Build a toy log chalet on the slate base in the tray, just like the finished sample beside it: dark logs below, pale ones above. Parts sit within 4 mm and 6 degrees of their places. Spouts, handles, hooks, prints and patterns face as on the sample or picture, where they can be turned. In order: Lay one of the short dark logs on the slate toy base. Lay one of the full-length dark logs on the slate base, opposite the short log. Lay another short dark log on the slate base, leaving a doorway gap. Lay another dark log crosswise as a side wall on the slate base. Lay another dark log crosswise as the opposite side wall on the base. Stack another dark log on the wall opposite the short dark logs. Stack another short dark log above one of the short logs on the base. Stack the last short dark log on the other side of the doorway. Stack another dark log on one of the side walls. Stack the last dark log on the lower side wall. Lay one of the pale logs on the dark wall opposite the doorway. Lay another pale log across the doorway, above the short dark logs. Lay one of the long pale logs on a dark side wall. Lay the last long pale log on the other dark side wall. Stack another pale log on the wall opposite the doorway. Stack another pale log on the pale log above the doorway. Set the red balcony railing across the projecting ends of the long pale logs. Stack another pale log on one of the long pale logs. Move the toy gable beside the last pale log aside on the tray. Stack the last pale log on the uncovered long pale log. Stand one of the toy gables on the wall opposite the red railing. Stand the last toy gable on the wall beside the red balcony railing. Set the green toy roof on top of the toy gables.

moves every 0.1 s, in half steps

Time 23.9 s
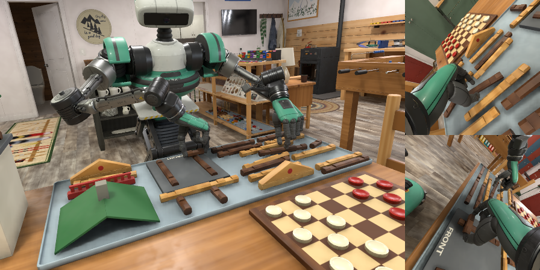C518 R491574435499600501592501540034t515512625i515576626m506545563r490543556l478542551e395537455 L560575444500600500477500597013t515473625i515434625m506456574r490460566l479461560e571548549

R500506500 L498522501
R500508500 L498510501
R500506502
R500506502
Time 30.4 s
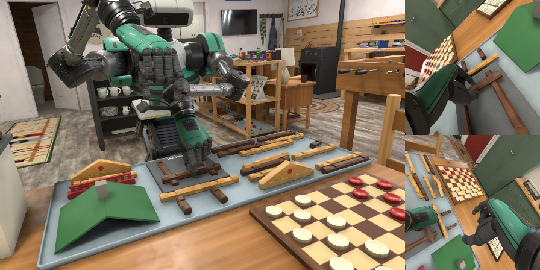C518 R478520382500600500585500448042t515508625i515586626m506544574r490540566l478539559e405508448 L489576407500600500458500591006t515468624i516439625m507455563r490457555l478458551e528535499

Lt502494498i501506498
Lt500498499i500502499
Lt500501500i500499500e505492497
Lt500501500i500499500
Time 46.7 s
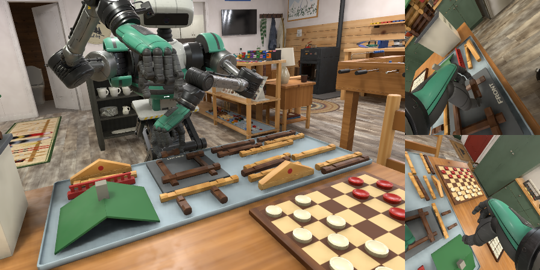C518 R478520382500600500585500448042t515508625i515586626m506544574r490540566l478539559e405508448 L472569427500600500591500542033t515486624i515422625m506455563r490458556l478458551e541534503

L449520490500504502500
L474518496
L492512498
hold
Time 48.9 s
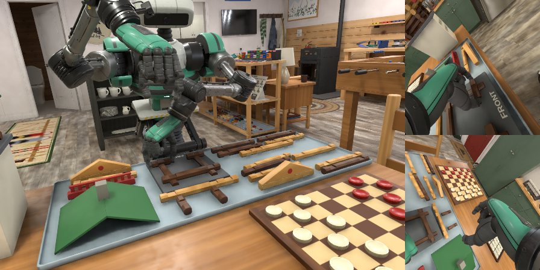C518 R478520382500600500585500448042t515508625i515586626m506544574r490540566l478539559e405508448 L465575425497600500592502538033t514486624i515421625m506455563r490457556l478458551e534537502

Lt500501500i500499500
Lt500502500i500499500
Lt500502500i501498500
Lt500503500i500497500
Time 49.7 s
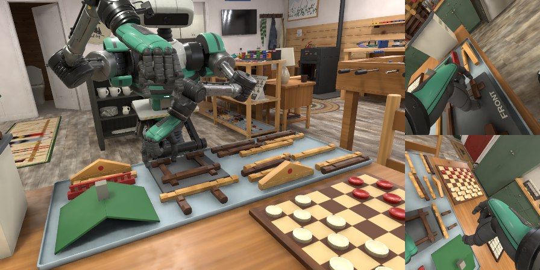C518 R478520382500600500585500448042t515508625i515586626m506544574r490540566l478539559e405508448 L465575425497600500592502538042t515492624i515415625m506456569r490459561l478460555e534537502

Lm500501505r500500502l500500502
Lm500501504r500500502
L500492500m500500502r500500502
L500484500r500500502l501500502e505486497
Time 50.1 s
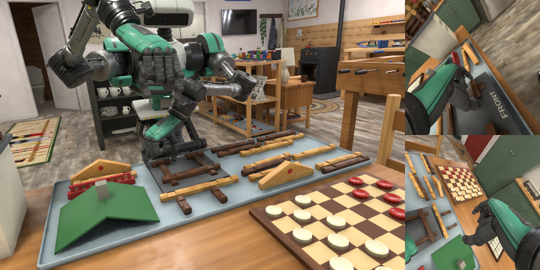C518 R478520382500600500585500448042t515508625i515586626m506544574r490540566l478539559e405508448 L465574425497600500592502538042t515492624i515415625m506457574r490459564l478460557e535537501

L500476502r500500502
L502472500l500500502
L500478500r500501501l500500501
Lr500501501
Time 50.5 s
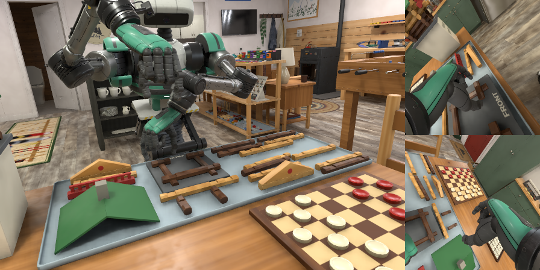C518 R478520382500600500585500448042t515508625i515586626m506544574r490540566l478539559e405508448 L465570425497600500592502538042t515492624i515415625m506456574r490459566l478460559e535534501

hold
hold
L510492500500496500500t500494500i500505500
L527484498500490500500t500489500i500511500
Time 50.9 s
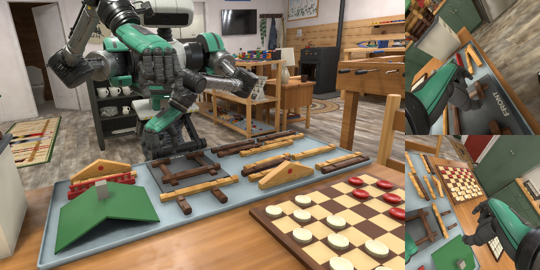C518 R478520382500600500585500448042t515508625i515586626m506544574r490540566l478539559e405508448 L467568425498600500592502540037t515489624i515418625m506456574r490460566l478460559e536534501

L555480493500480500500t500488500i500512500
L581482489500470500500t500490500i500512500
L602486486500462500500t500491500i500506500
L612488486502458500500t500493500i500506500
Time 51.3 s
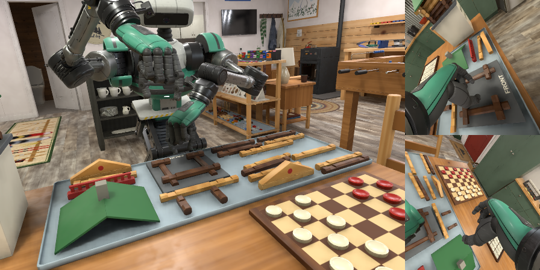C518 R478520382500600500585500448042t515508625i515586626m506544574r490540566l478539559e405508448 L485565423497600500579502561017t515476624i515430626m506456574r490460566l478460559e546533506

L617490485502456500500t500500499i500505499
L617492485500456498500t500495499i501510498m500500497r500500497l501500498e554488534
L617494483500456498500t500501500i500501500m500500501r500499500l501500501
L617496483500456498500t500497500i500502500m500500501r500500499l501500500
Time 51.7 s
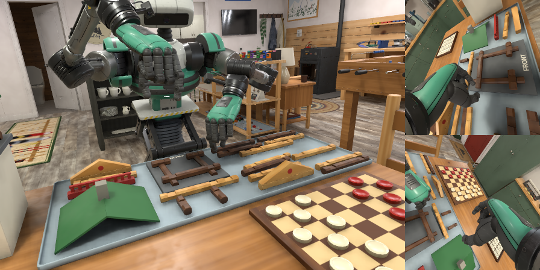C518 R478520382500600500585500448042t515508625i515586626m506544574r490540566l478539559e405508448 L511563419498600500555501583012t515473624i515436625m506457574r490459565l479461559e558532513

L617498483500456500500t500501501i500497501r500500501l500500501
L617500485500456500500t500499500i500501500
L617500485500456498500i500498500r500500501
L617500485500456498500
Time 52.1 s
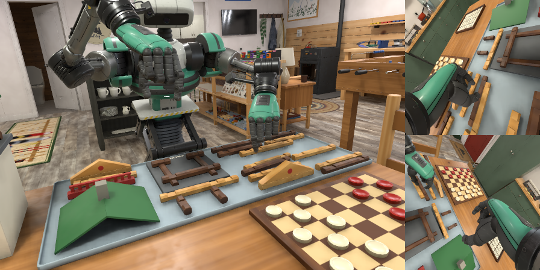C518 R478520382500600500585500448042t515508625i515586626m506544574r490540566l478539559e405508448 L536564416498600500525501597012t515472624i516435625m506457574r490460566l479461559e564531519

L617502483500456498500e516484512
L617504483500456498500e511484507
L619506484500456498500e506486501
L617508485500456498500e499488496
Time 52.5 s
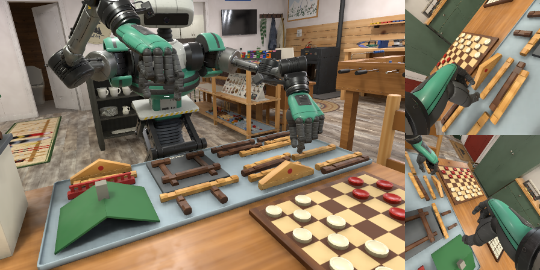C518 R478520382500600500585500448042t515508625i515586626m506544574r490540566l478539559e405508448 L562565412498600500492499600012t515472624i516434625m506456574r490460566l479461559e566527520

L613512484499456498500e495490488
L607514485499458498500e488488483
L589520489499466498500
L568522490499474498500
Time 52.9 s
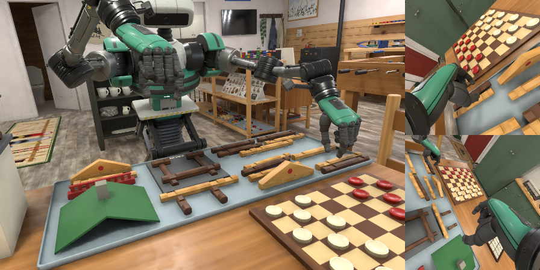C518 R478520382500600500585500448042t515508625i515586626m506544574r490540566l478539559e405508448 L583569409499600500464500593012t515472624i516434625m506456574r490460566l479461559e564525517

L543522494500484498500
L522518495500492498500
L507512498
L500504500498498500500
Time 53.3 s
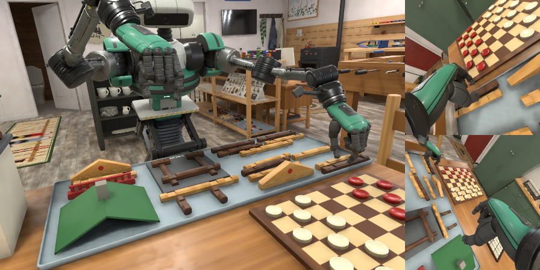C518 R478520382500600500585500448042t515508625i515586626m506544574r490540566l478539559e405508448 L588573409499600500459499591012t515472624i516434625m506456574r490460566l479461559e561525514

hold
hold
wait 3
L498500500
hold
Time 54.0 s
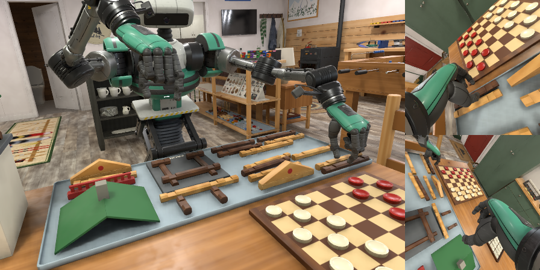C518 R478520382500600500585500448042t515508625i515586626m506544574r490540566l478539559e405508448 L588573409499600500458500591012t515472624i516434625m506456574r490460566l479461559e561525514

hold
L500498500
hold
L498498501
L489494510
L477490519
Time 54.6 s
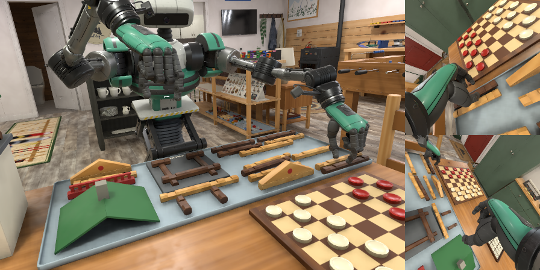C518 R478520382500600500585500448042t515508625i515586626m506544574r490540566l478539559e405508448 L587572409499600500458500591012t515472624i516434625m506456574r490460566l479461559e562526515

L450490537
L425492556
L406494572
L396496580501502502500e536510564
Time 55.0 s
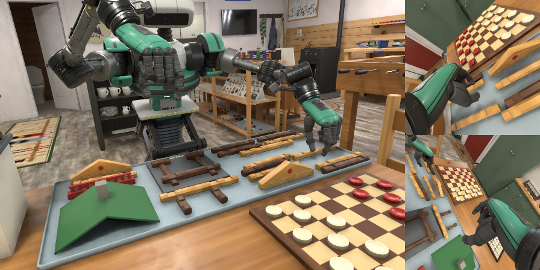C518 R478520382500600500585500448042t515508625i515586626m506544574r490540566l478539559e405508448 L573570420500600499458501591012t515472624i516434625m506456574r490460566l479461559e570530527

L391498583
L391498583
L389502582
L391502583
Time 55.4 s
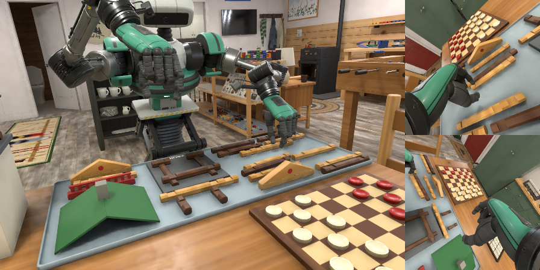C518 R478520382500600500585500448042t515508625i515586626m506544574r490540566l478539559e405508448 L549570438500600499459501591012t515472624i516434625m506456574r490460566l479461559e575532538

L394504581501502502500e504508517
L399504576e501508506
L414506565e496512499
L430510551e493514494
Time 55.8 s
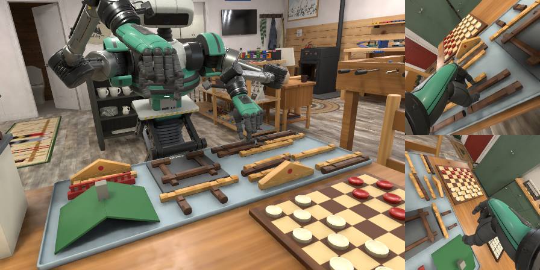C518 R478520382500600500585500448042t515508625i515586626m506544574r490540566l478539559e405508448 L529571454499600499460501591012t515472624i516434625m506456574r490460566l479461559e575535540

L453508534
L472508520
L487506509
hold
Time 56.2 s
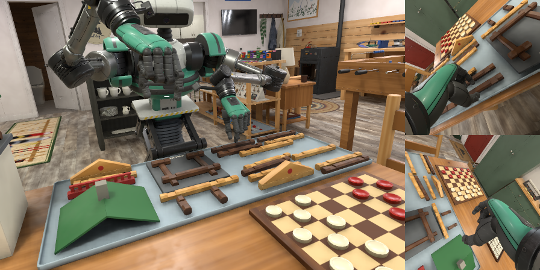C518 R478520382500600500585500448042t515508625i515586626m506544574r490540566l478539559e405508448 L522573459499600500460500591012t515472624i516434625m506456574r490460566l479461559e574537540

hold
hold
hold
L500504498
L502512499
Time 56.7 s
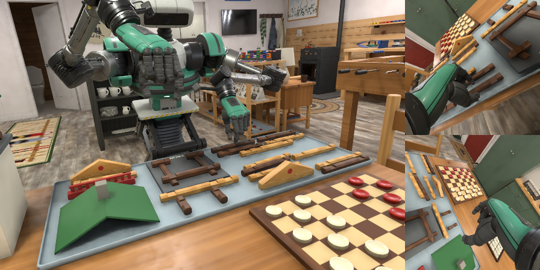C518 R478520382500600500585500448042t515508625i515586626m506544574r490540566l478539559e405508448 L522573459499600500460500591012t515472624i516434625m506456574r490460566l479461559e574537540

L502522499
L500526500500500498500
L498520500
L500510500
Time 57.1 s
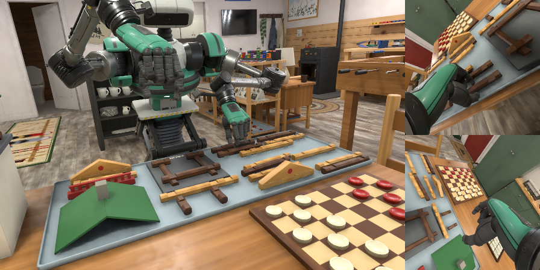C518 R478520382500600500585500448042t515508625i515586626m506544574r490540566l478539559e405508448 L522578458500600500460500592012t515472624i516434625m506456574r490460566l479461559e574539540

L500504500
hold
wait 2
Lt500496500i500503500
hold
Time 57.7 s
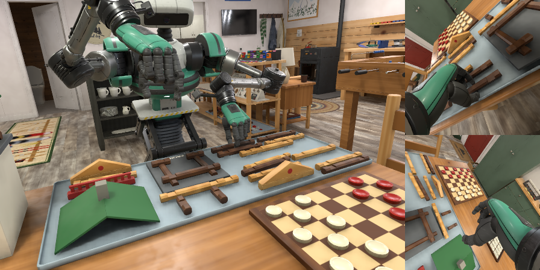C518 R478520382500600500585500448042t515508625i515586626m506544574r490540566l478539559e405508448 L522579458500600500460500591011t515471624i516435625m506456574r490460566l479461559e573539540

Li500503500
Lt500497500i500504500
hold
Lt500501500i499500500
Lt500496499i500504499m500500499r500500499
Lt500492498i501507498m500500497r500500497l500500497
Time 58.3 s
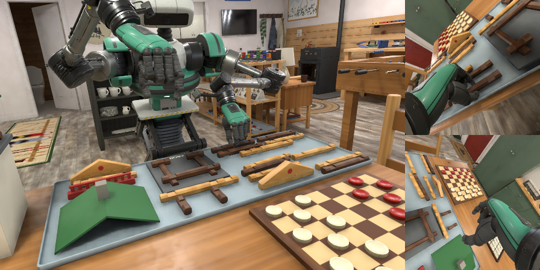C518 R478520382500600500585500448042t515508625i515586626m506544574r490540566l478539559e405508448 L522578458500600500460500591007t515469624i515438625m506456574r490460566l479461559e573539540

L500492500500502500500l501500497
L497480497500504500500t500492498i501508498m500500497r500500497
L486466488500512500500t501492498m500500497r500500497l501499498
L469458476500526502500m500500497l500500498
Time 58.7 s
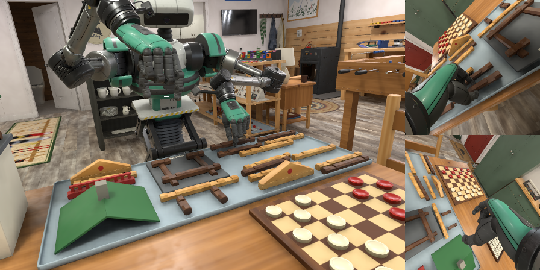C518 R478520382500600500585500448042t515508625i515586626m506544574r490540566l478539559e405508448 L520575457500600500464500593005t515468624i515439625m506456570r490460562l479460556e573538539

L456458460500538502500m500500497r500500497l500500498
L446466452500548500500e484484457
L439476446500554500500m500500497r500499497l500499498e480484454
L437484446498556501500e476490453
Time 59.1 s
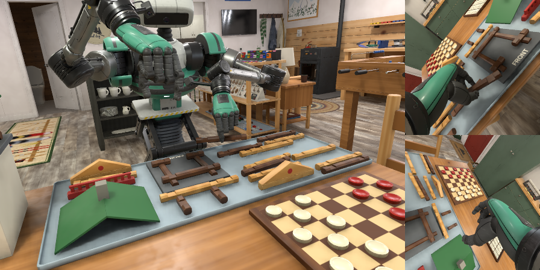C518 R478519382500600500585500448042t515508625i515586626m506544574r490540566l478539559e405507448 L509567447499600501497499600005t515468624i515439625m506456567r490460559l479460553e570534530

L437490446498556501500m500500497r500499498l500499498
L436494443498556501500
L436496443498556501500m500499498r499499499l500499499
L435500445498556501500
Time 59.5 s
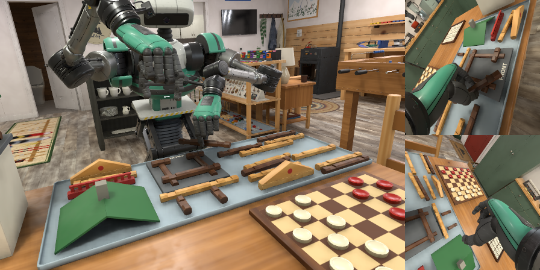C518 R478520382500600500585500448042t515508625i515586626m506544574r490540566l478539559e405508448 L496566435499600500538500593005t515468624i515439625m507456564r490459557l478459551e562533519

L437502446498556501500
L438504444498558501500r500499499
L438506444498556501500
L439510446498554501500
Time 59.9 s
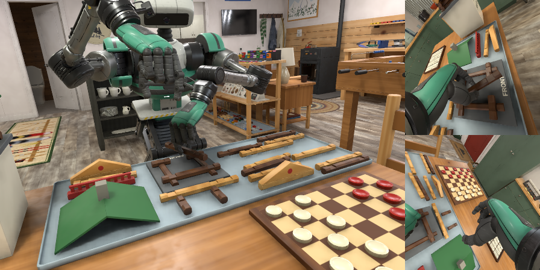C518 R478520382500600500585500448042t515508625i515586626m506544574r490540566l478539559e405508448 L482567423497600500573502569006t515468624i515439625m507455563r490458556l478458551e549532506

L448512452498548500500
L456510460498538500500
L467510473498528501500
L479510485498518501500e463484485
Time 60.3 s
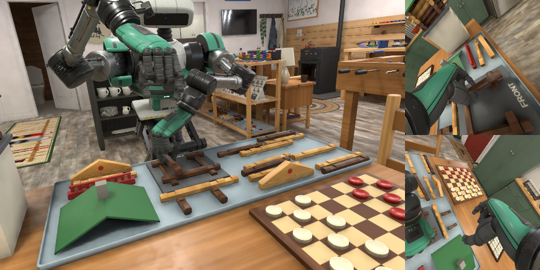C518 R478520382500600500585500448042t515508625i515586626m506544574r490540566l478539559e405508448 L472569414497600500590503544006t515468624i515439625m507455563r490457556l478458551e531529498

L492508492498510500500
hold
hold
L500498500
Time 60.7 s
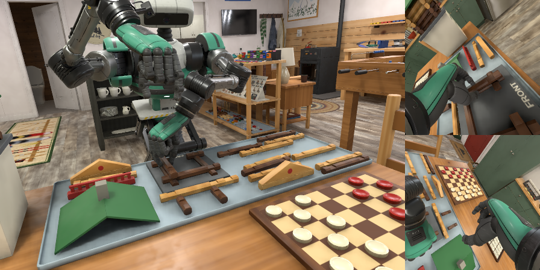C518 R478520382500600500585500448042t515508625i515586626m506544574r490540566l478539559e405508448 L471570413497600499591503540006t515468624i515439625m507455563r490457556l478458551e529528497

hold
hold
L500502502500498500500
L500506502499496498500e507496498
L500508502e507494498
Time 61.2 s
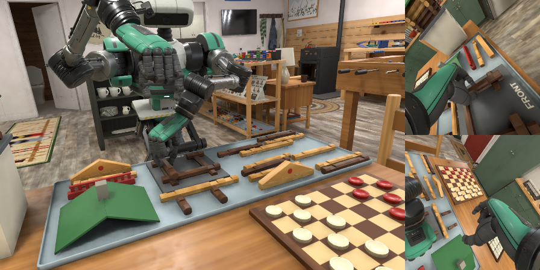C518 R478520382500600500585500448042t515508625i515586626m506544574r490540566l478539559e405508448 L471571413498600499591503542006t515468624i515439625m507455563r490457556l478458551e530527497

L500506500e504492499
L500506500e502492499
L500506500e502492499
Le502494499
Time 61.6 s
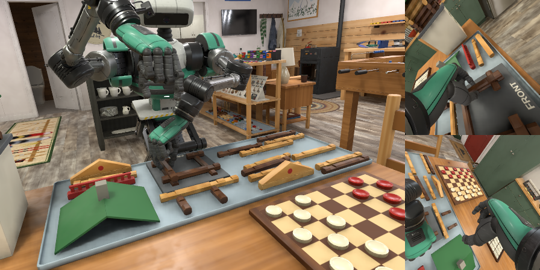C518 R478520382500600500585500448042t515508625i515586626m506544574r490540566l478539559e405508448 L470573413498600499591503542006t515468624i515439625m507455563r490457556l478458551e530526497

L502500500
hold
L500500502
hold
hold
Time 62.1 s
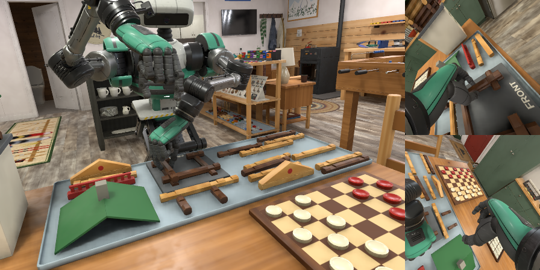C518 R478520382500600500585500448042t515508625i515586626m506544574r490540566l478539559e405508448 L471573413498600499591503542006t515468624i515439625m507455563r490457556l478458551e531526497

Rt500501500i500498500 Lt501494498i501506498
Rt500507500i500493500 Lt500498500i500502500e500492498
Rt500511500i500489500 Lt500501500i500499500
Rt500510500i500489500 Lt500501500i500499500
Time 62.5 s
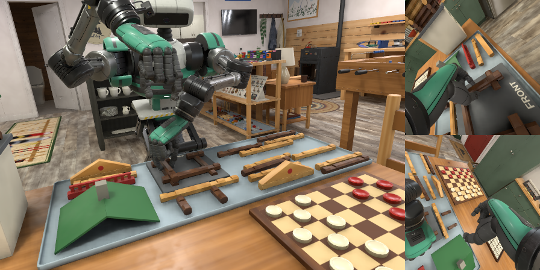C518 R478520382500600500585500448029t515516625i515577626m506544574r490540566l478539559e405508448 L471573413498600499591503542008t515469624i515438626m507455563r490457556l478458551e531524497

Rt500509500i500488500 Lt500502500i500498500
Rt500509500i500494500 Lt500502500i500498500
Rt500505500 Lt500503500i500497500
Rt500503499i500493499m500500499r500500499 Lm500499503r500502503l500500502
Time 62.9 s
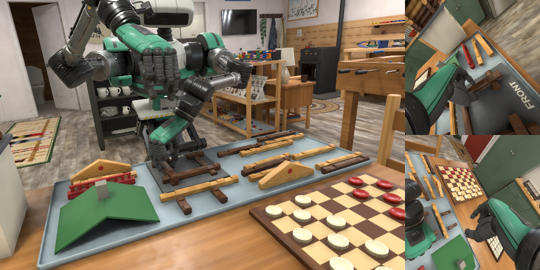C518 R478520382500600500585500448017t515525625i515569626m506544574r490540566l478539559e405508448 L471573413498600499591503542012t515472624i515435626m507455563r490458556l478458551e531525497

Rt500501500i500497500m500499500r500500501 Lm500500505r500502506l501502505
Rt500502499i500497499m500500501r500500501 Lm500501504r500500505l500501503
Rt501507499i501494499m500500499r500500499l501500499 Lm500503505r500500502l501502504
Rt500502500i500501500m500501500r499500500l501500500 Lm500502505r500500502l500501504
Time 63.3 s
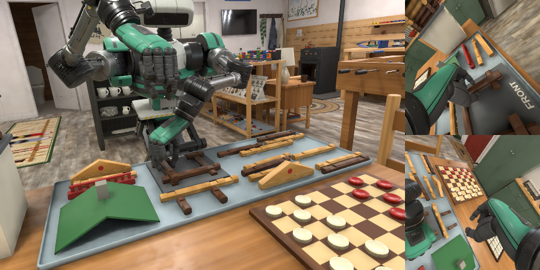C518 R478520382500600500585500448009t516529624i516562625m506543573r490540566l479539559e405508448 L471573413498600499591503542012t515472624i515434626m507457570r490459562l479460556e531525497

L500496500l501501503e502488499
Rm500500501r500500501 L501484502500498500500r500500502l500500502e509482498
L509470506500496500500m500499502r500500502
Rt500499500 L526458521502486500500r500500502
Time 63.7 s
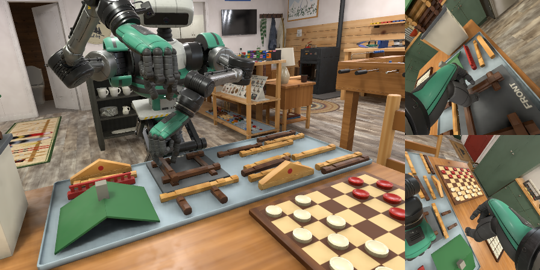C518 R478520382500600500585500448012t515528624i515566625m506544574r490540566l479539559e405508448 L472569414498600499590503544012t515472624i515434626m507457573r490459564l478461559e533522497

R502500500 L547450536502472500500
R511506507500502500500 L565454553502462500500r500501501
R524516512500506500500 L577464564502456500500
R544534521500510500500 L582472567502452500500
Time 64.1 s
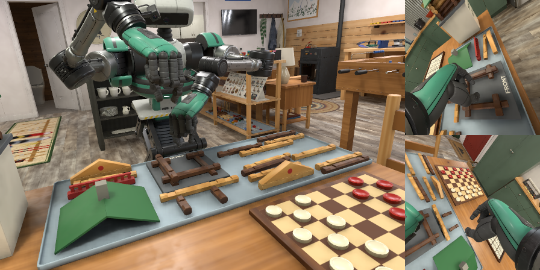C518 R481522384500600500583500445013t515527624i515566625m506544574r490540566l479539559e405509448 L486560426498600499573502569012t515472624i515434626m507457574r490460566l478461559e554517506

R562550532500514500500 L582476567502452500500
R579564540500518500500e518526500 L582482567502452500500
R588570544500522498500e527524500 L584486568502450500500
R592572545500522498500 L584488568502450500500
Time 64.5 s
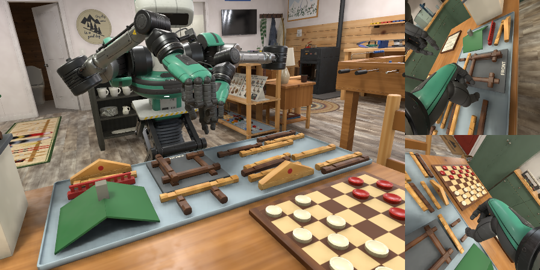C518 R499536392501600500575500434013t515527624i515566625m506544574r490540566l479539559e409514448 L504556440498600499543502590012t515472624i515434626m507457574r490460566l478461559e571514523

R592574545500522500500 L584488568502452499500
R594574546500520500500 L584490568502452499500
R594574546500520500500 L584492568502450499500
R592574545498522500500 L584494568504450499500e529488583
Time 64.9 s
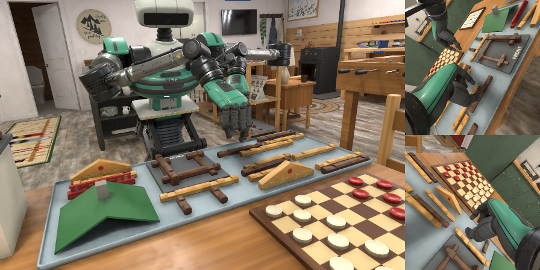C518 R519553401500600501564500423013t515527624i515566625m506544574r490540566l479539559e423520449 L522554455499600499508501600012t515472624i515434626m507457574r490460566l478461559e581513542

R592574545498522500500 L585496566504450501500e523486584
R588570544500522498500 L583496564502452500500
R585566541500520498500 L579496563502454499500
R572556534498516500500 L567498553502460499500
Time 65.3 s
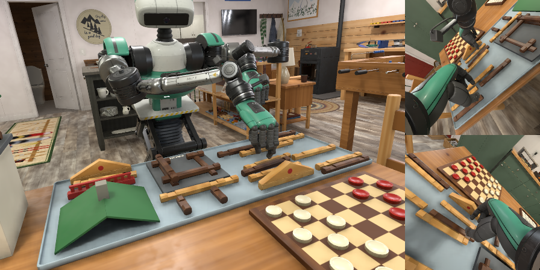C518 R538568411501600501551500414013t515527624i515566625m506544574r490540566l479539559e441525456 L540553469498600499473500596012t515472624i515434626m507457574r490460566l478461559e585511560

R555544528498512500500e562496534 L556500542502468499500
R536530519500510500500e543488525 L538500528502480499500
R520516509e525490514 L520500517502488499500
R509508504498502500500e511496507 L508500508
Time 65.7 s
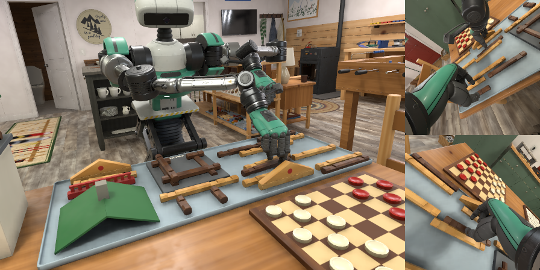C518 R545574414501600500546500411013t515527624i515566625m506544574r490540566l479539559e451523462 L547554475499600500460500592012t515472624i515434626m507457574r490460566l478461559e585510569

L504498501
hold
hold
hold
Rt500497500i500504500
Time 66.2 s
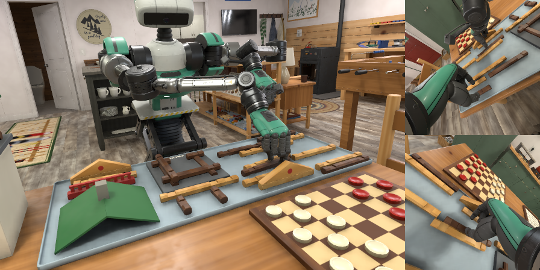C518 R545574414501600499546499411013t515527624i515566625m506544574r490540566l479539559e452523462 L547553475499600500460499592012t515472624i515434626m507457574r490460566l478461559e585510569

R494500499t500496500
R490500498
R489502495502500499500e486496488
R491504496e488492489
